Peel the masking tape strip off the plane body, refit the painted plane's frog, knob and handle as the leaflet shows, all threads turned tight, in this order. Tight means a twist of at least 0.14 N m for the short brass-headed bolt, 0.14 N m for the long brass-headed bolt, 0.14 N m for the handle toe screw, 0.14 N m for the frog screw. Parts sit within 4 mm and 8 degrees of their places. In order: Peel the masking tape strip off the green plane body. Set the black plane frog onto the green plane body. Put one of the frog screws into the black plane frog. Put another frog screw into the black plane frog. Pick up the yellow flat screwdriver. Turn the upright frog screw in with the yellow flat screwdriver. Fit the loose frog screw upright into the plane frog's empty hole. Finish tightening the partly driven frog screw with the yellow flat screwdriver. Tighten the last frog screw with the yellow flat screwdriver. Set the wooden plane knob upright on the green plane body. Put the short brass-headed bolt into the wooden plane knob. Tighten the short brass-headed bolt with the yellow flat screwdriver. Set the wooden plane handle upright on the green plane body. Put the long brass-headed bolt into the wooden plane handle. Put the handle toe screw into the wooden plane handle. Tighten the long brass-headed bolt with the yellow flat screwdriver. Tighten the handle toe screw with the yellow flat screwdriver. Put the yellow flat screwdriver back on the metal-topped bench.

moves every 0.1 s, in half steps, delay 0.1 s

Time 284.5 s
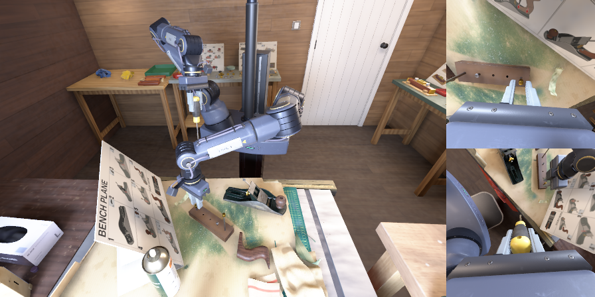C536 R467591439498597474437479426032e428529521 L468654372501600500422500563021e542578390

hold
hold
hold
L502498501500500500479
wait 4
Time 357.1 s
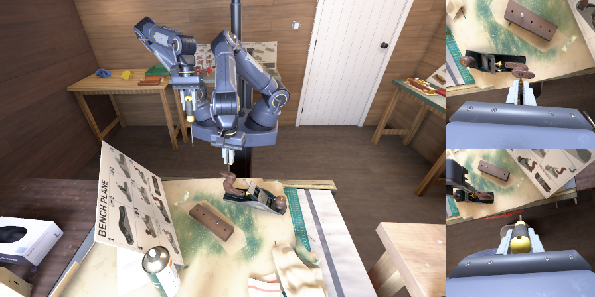C536 R461591442498597475402503520032e412527517 L498625395500600501406500534009e499539469

L502550501
L502546501
L502530501
hold
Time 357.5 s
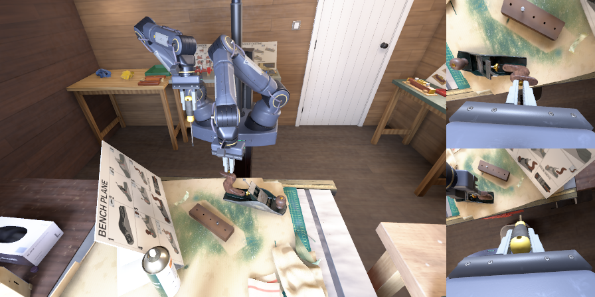C536 R461591442498597475402503521032e412527517 L499635395500600501406500534009e497542466

hold
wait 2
L501502502
L501504502
L502504501
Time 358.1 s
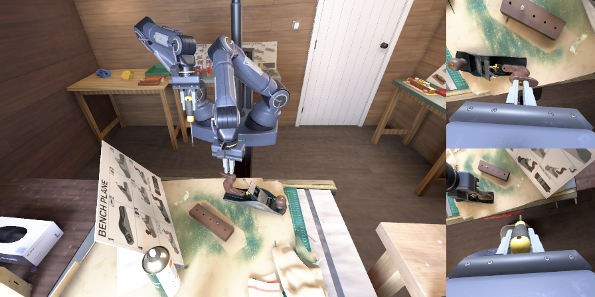C536 R461591442498597475402503520032e412527517 L498635395500600501406500534009e497543465

L502502501
hold
hold
hold
hold
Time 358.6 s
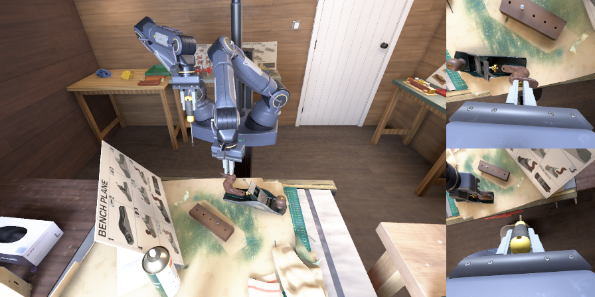C536 R461591442498597475402503521032e412527517 L498636395500600501406500534009e496543465

hold
hold
hold
hold
L502498501
L502496501500500500510
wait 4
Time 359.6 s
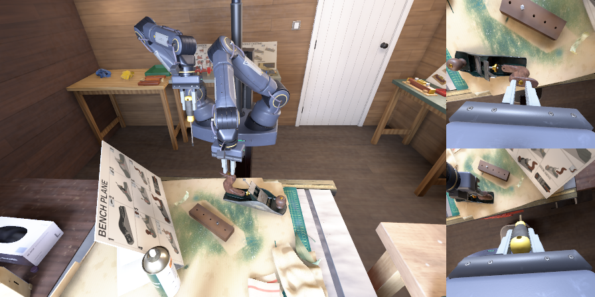C536 R461591442498597475402503521032e412527517 L498636395500600501406500534019e496543465

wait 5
L500468494496502501500
L498444480490504503500
L486460446478512511500
L476498413465520517500
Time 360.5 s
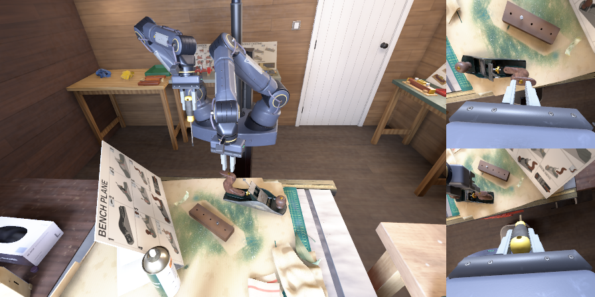C536 R461591442498597475402503521032e412527517 L498629392499600496407500536019e498541467

L468522391457528523500
L466532391454530526500
L467540395455528530500
L469544403459524529500
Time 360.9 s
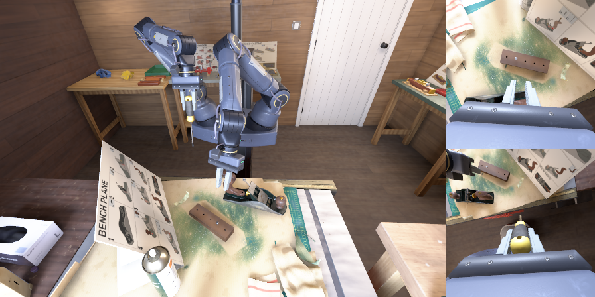C536 R461591442498597474402503520032e412527517 L491634371480593469416500554019e503540458

L478554419471518521500
L485564442481510514500
L491566471
L497560490e514530456
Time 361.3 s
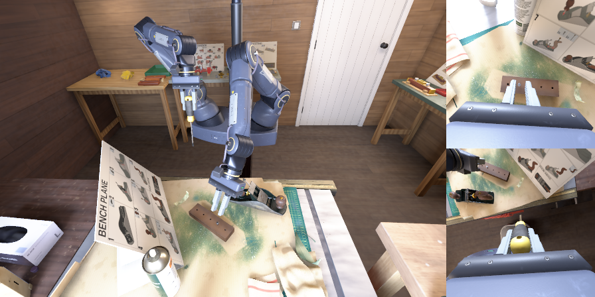C536 R461591442498597474402503521032e412527517 L487646355465583456422500562019e513543440

L501534502e506518477
L503514503e503508491
Le501502498
hold
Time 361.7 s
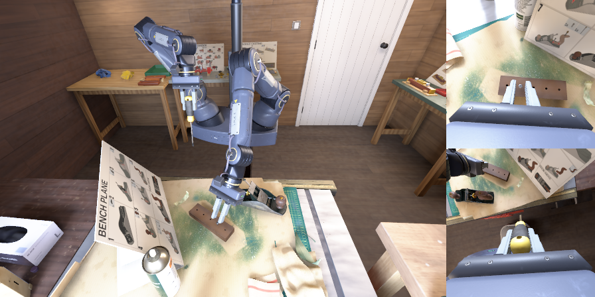C536 R461591442498597475402503521032e412527517 L487652355465582456422500562019e515547434

hold
L502508501
L501516502
L501522502
L501520504
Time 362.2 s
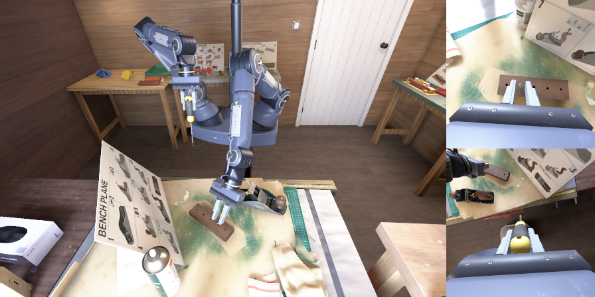C536 R461591442498597475402503520032e412527517 L486655355465582456422500562019e516548433

L503512503
hold
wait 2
L500500500
L500504500
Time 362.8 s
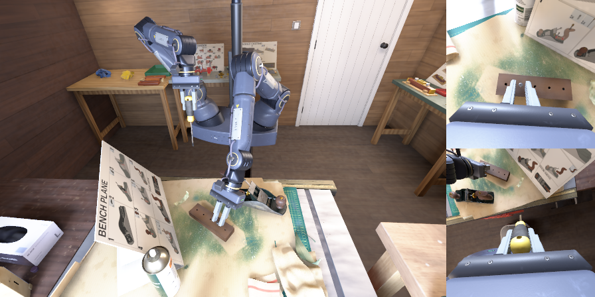C536 R461591442498597475402503521032e412527517 L487657355465582456422500562019e517549432

L501506502
L501504502
hold
hold
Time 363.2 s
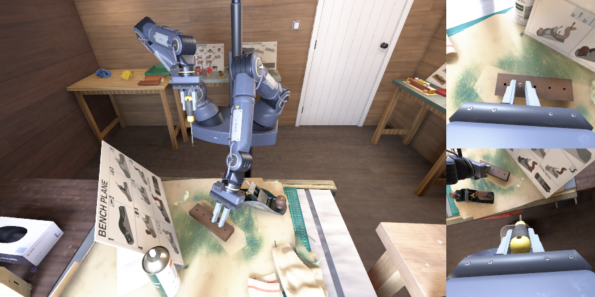C536 R461591442498597475402503521032e412527517 L486658355465582456422500563019e517550431

hold
L502498501498500501496
hold
L502500501500500500496
hold
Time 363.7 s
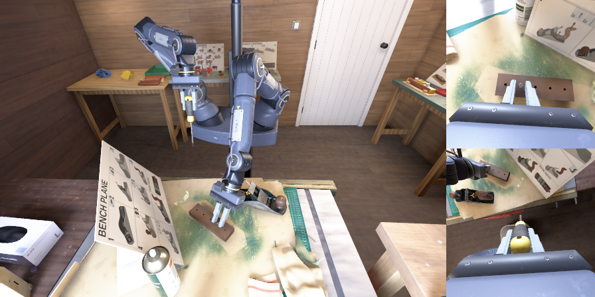C536 R461591442498597475402503521032e412527517 L486658355464582455422500562019e517550431

hold
L502498501501500502496
hold
L502498501500500500496
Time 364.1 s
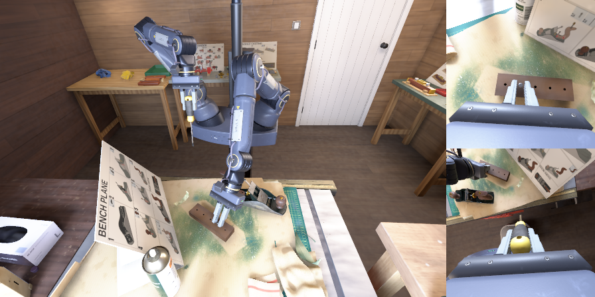C536 R461591442498597475402503520032e412527517 L486658355464582456422500563015e517550431

hold
L501498502500500500497
hold
hold
hold
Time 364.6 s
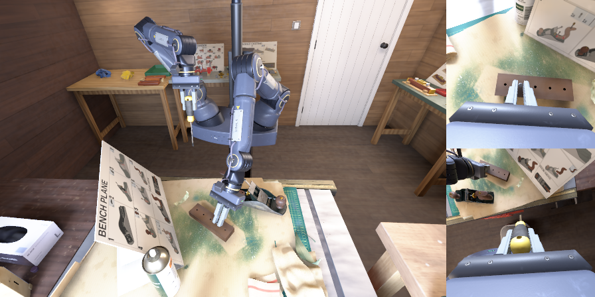C536 R461591442498597475402503521032e412527517 L486658355464582456422500563011e517550431

L502498501498500501497
hold
L502500501500500500500
L501500502500500500497
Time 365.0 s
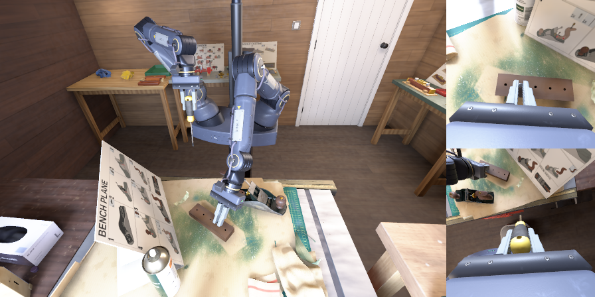C536 R461591442498597475402503521032e412527517 L486658355464582455422500563009e518550430

hold
hold
hold
L501484502
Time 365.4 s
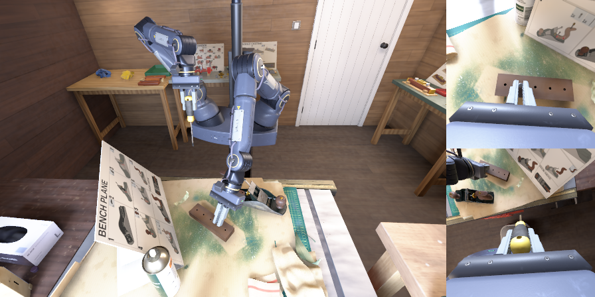C536 R461591442498597475402503520032e412527517 L486658355464582455422500562009e518550430

L501468504
L501450504
L501438504
L501416502500496500500
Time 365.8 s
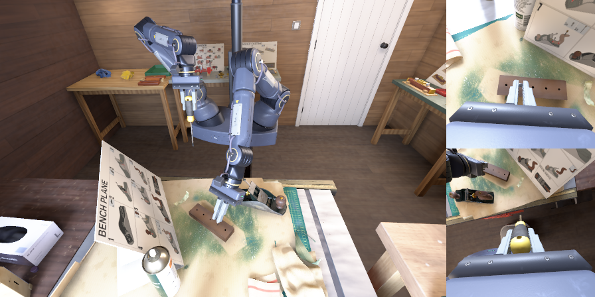C536 R461591442498597475402503521032e412527517 L486651355464582455422500563009e517547434

L502402506500490500500
L515398523500482500500
L533410547500476500500
L555438571500472500500
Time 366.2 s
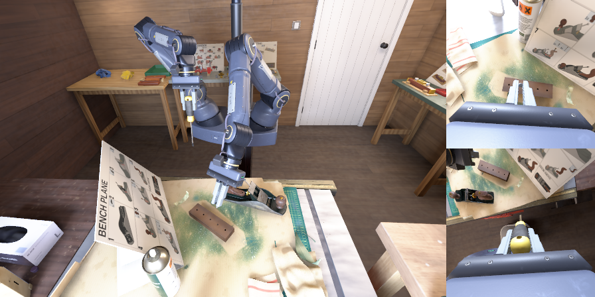C536 R461591442498597475402503521032e412527517 L488632358468582452417500555009e513539446

L568470590500472500500
L576490601502474499500e523454583
L576496603501478498500
L574504603499486498500
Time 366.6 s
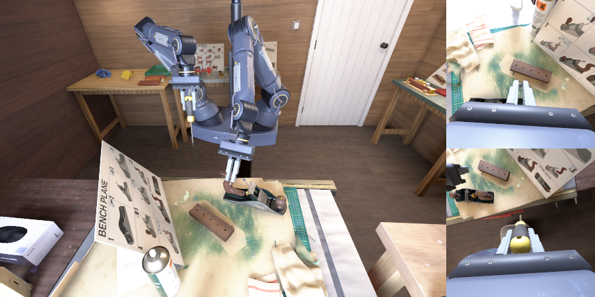C536 R461591442498597475402503520032e412527517 L501625376477582447408499539009e516527465

L569514599
L550524569
L527534534504500499500
L513536515
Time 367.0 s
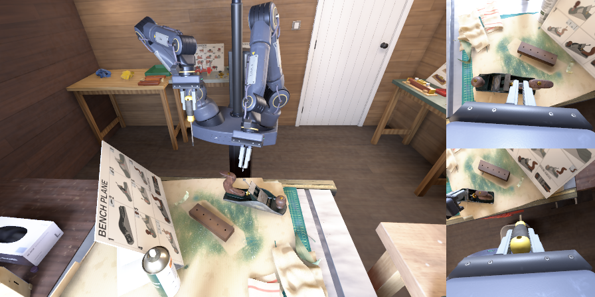C536 R461591442498597474402503520032e412527517 L512628393480582446406500535009e534518471

L510532512499500498500
L508526512
L508528512
L505538511
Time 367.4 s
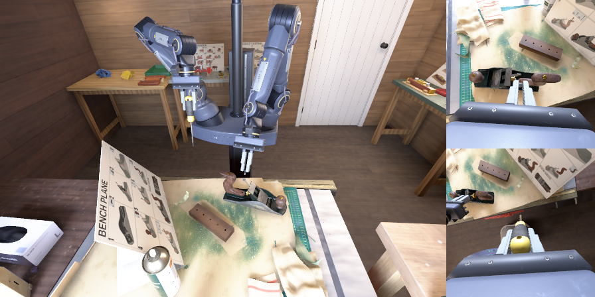C536 R461591442498597474402503520032e412527517 L513635395481582446406501535009e550519457

L503556503
L500564500
L497556497501500502500
L498540499
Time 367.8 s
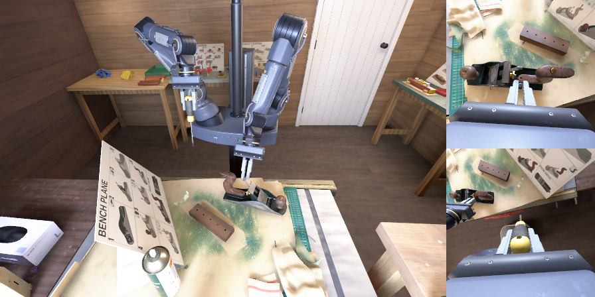C536 R461591442498597475402503520032e412527517 L513647395481582446406501535009e553526444

L498520501
hold
hold
L502498501
L501500496
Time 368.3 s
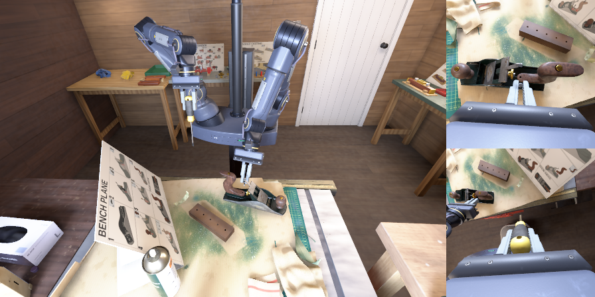C536 R461591442498597475402503520032e412527517 L513651395480582446406500535009e552530438

L496504487
L494508479
L493508477
L492508481
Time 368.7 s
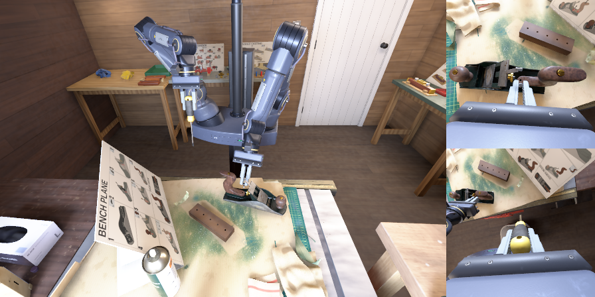C536 R461591442498597475402503520032e412527517 L512652392480582447406500535009e551531436

L495508489
L498506494
hold
hold
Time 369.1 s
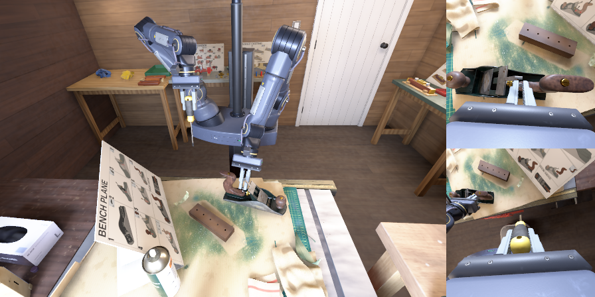C536 R461591442498597475402503521032e412527517 L511653389480582447406500535009e550533434

L501498502
hold
L501500502
L501502502
L501504502
L502504501
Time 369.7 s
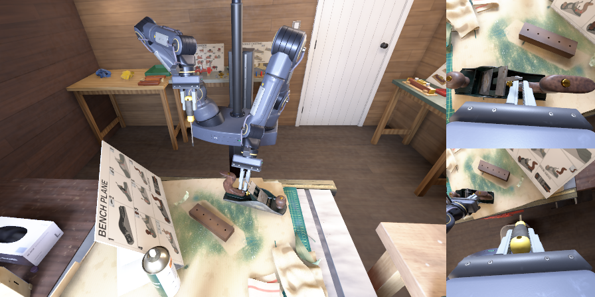C536 R461591442498597475402503520032e412527517 L511654389480582446406500535009e550533434

L502506501
L501506502
hold
hold
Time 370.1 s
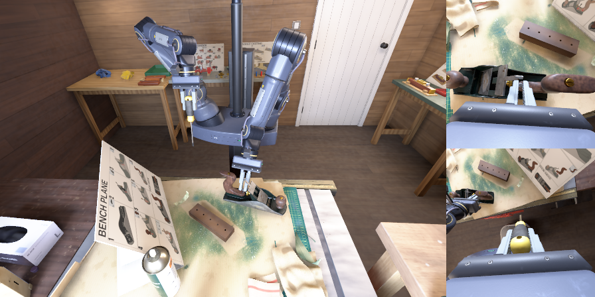C536 R461591442498597475402503521032e412527517 L511655389480582447406500535009e550534432

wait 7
L501498502500500500505
hold
hold
hold
hold
hold
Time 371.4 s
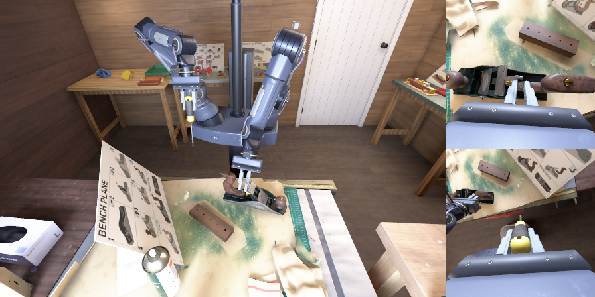C536 R461591442498597475402503521032e412527517 L511655389480582447406500535014e550534433

hold
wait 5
L499496498500500500486
L499494496
L498492494
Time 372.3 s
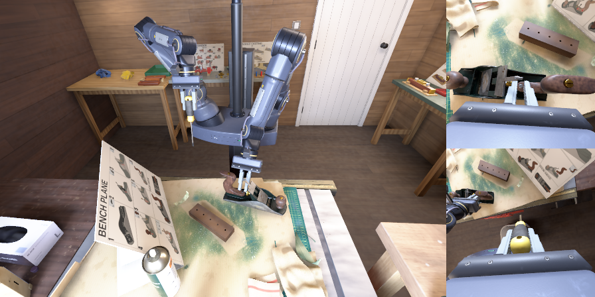C536 R461591442498597475402503521032e412527517 L511655389480582447406500535013e550534433

L501494496
L501496498
hold
hold
hold
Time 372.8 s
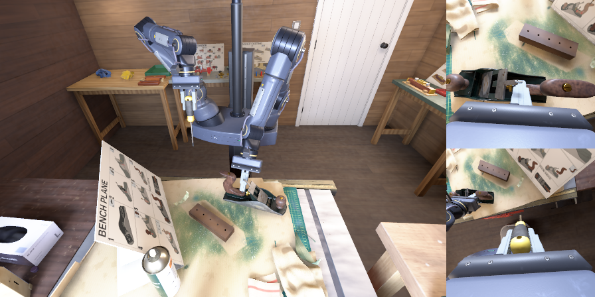C536 R461591442498597475402503521032e412527517 L511654388480582447406500535000e549534433

L501502502
L501504502
L502504501
L502504501
L501506502
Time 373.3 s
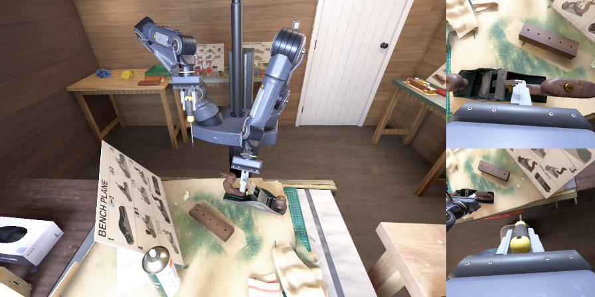C536 R461591442498597475402503521032e412527517 L511655388480582447406500535000e549534433

L501506502
L501506502
L501504502
L501498502
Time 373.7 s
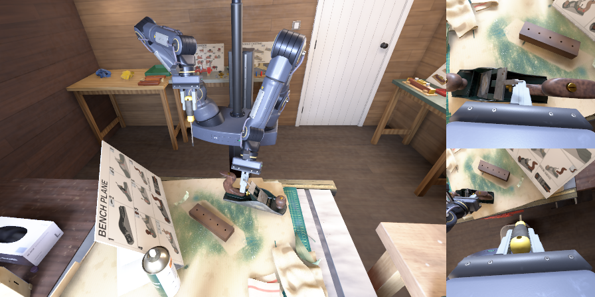C536 R461591442498597474402503520032e412527517 L511656388480582446406500535000e550535432

hold
hold
hold
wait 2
L513472523
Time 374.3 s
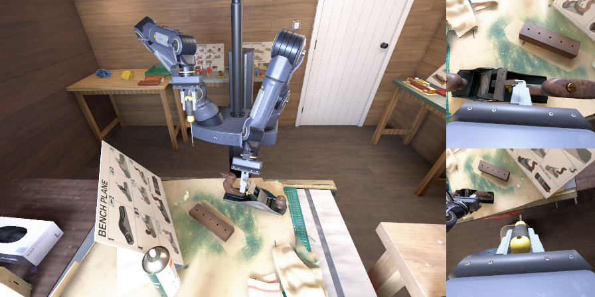C536 R461591442498597475402503521032e412527517 L511656388480582447406500535000e549535432

L525444541498504501530
L520418538491522505500
L509414522486542508500e607462558
L502430508486544508500e608482541
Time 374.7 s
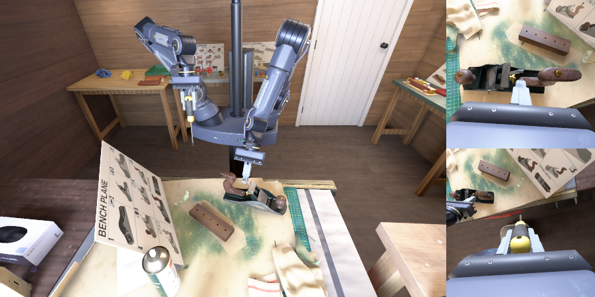C536 R461591442498597475402503520032e412527517 L513646394476581446409500540000e557528440

L502452499490538507500e592500521
L499468498492532509500e585514506
L499470498492530509500e592526502
R504498501 L501472498492530509500e596534501
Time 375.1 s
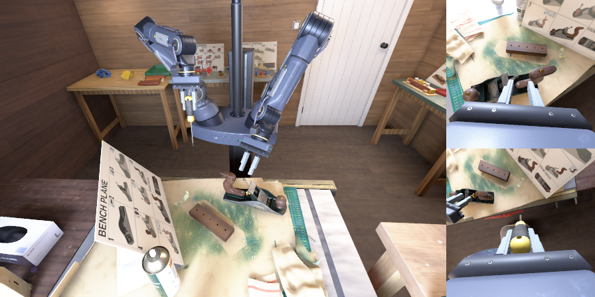C536 R461591442498597475402503520032e413527517 L513635394457574449423499564030e577526447

R512496490502498499500 L505474494492532509500e598544500
R519494480504494501500 L510478491493534511500
R524492474504494501500 L513480488493534512500
R525488472504494499500 L513480488493534512500
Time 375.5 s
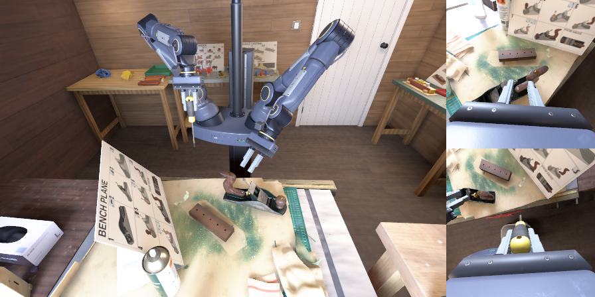C536 R463591440498597476402503519032e419523517 L514630393442569457440499580030e596534448

R527484465504492499500 L516482489493536512500
R534484454506488500500e666470476 L519486486494540514500
R540488446508486500500e630486445 L522488483493544519500
R546486436513484500500 L525488480496552520500
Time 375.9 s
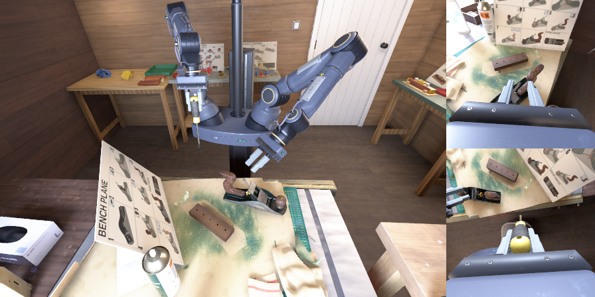C536 R469588432499598480401502513032e452514519 L518627390427562471463499593030e609544448

R556482427515478500500 L533488478497564524500
R563482417517474501500 L538496474500572527500e482562426
R568488411517474501500 L542514473502574529500e459574404
R566496414515478502500 L530530483505564524500e444570404
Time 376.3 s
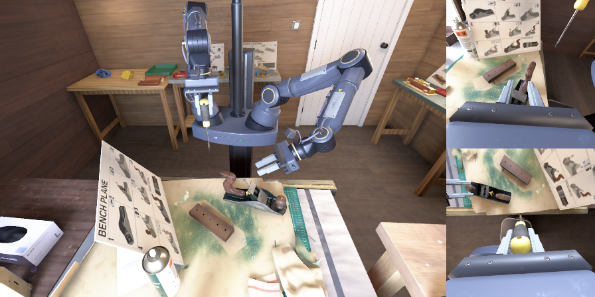C536 R480585417501600491400500499032e473515500 L525625385412548504504499600030e612557439

R561506417511484501500 L505548496504538513500e447550428
R552510430506490500500 L488546508501514504500e461522459
R542510444 L488524510
R530506460
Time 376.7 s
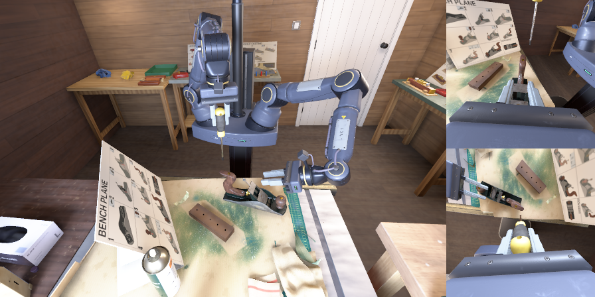C536 R494586400500600501401500486032e485525478 L528633383413537531534500594030e603567425

R515502481
hold
hold
hold
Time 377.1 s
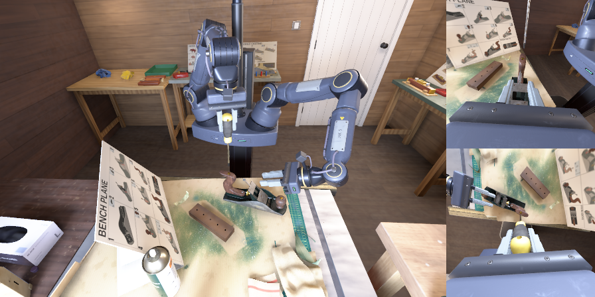C536 R498587394500600500401500486032e487529472 L527634383413537531534500594030e603567424

L499500502
hold
R497496503 L497500503
hold
